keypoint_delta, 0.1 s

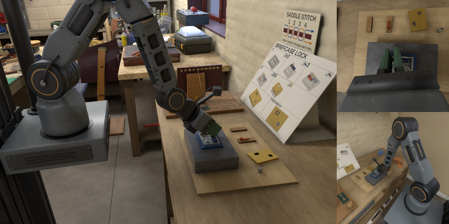R 124 416 750, 70 68 22, 31 0 -95, 9. Base. Camera 507, -2 42 91, 100 5 0

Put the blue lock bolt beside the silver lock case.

R500500500495500514504500486 B500500500
